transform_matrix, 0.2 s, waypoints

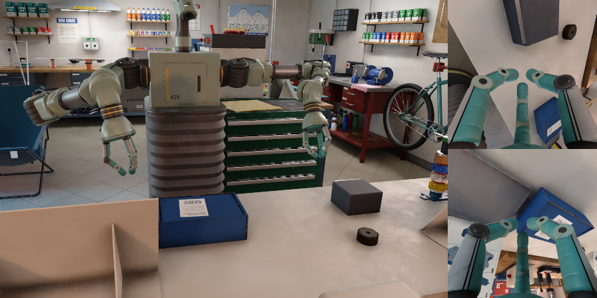R 516 -211 1030, 20 21 -96, -5 98 21, 16, tips 0 -16 146, 14 8 147, -14 8 146. L 400 438 1005, 53 0 -85, 79 34 50, 14, tips 0 15 147, 13 -8 147, -13 -7 146. Base. Camera 1484 -155 1393, -93 21 -30, 21 98 2
right matrix: -0.979 -0.045 0.201 0.516 -0.002 0.977 0.212 -0.211 -0.206 0.207 -0.957 1.030; gripper: 0.016; thumb: 0.000 -0.016 0.146; index: 0.014 0.008 0.147; middle: -0.014 0.008 0.146
left matrix: -0.294 0.794 0.531 0.400 0.939 0.345 0.004 0.438 -0.180 0.500 -0.847 1.005; gripper: 0.014; thumb: 0.000 0.015 0.147; index: 0.013 -0.008 0.147; middle: -0.013 -0.007 0.146
base: 0.000 0.000 0.000

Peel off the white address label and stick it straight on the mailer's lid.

right matrix: -0.971 -0.114 0.208 0.482 -0.077 0.981 0.178 -0.228 -0.225 0.156 -0.962 1.023; gripper: 0.057; thumb: 0.000 -0.038 0.146; index: 0.033 0.019 0.147; middle: -0.032 0.019 0.146
left matrix: -0.295 0.795 0.531 0.397 0.939 0.345 0.005 0.438 -0.179 0.500 -0.848 1.011; gripper: 0.057; thumb: 0.000 0.038 0.146; index: 0.033 -0.019 0.147; middle: -0.032 -0.019 0.146
